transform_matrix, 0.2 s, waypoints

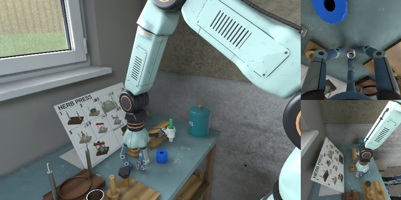R 431 35 17, -1 0 -100, -42 91 0, 35, tips 0 -26 146, 22 13 147, -23 13 147. Base. Camera -55 407 495, 69 -63 -35, -68 -74 -2
matrix: -0.906 -0.423 -0.008 0.431 -0.423 0.906 0.002 0.035 0.007 0.005 -1.000 0.017; gripper: 0.035; thumb: 0.000 -0.026 0.146; index: 0.022 0.013 0.147; middle: -0.023 0.013 0.147
base: 0.000 0.000 0.000

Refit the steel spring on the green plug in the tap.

matrix: -0.906 -0.423 -0.008 0.431 -0.423 0.906 0.002 0.035 0.006 0.005 -1.000 0.017; gripper: 0.023; thumb: 0.000 -0.024 0.146; index: 0.018 0.011 0.146; middle: -0.019 0.011 0.146
